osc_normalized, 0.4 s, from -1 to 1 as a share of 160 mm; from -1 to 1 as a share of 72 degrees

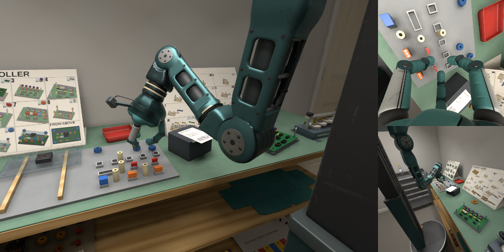R 396 156 99, 42 9 -90, 62 -76 21, 32, tips 0 -24 153, 21 12 153, -21 12 153. Base. Camera -167 290 365, 83 -43 -36, -45 -89 3

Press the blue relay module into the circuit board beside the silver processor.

[-0.359, 0.434, -0.051, -0.002, 0.309, -0.375, 0.57, 0.000, 0.000, 0.000, 0.000, 0.000, 0.000, 0.000, 0.000, 0.000, 0.000, 0.000, 0.000]
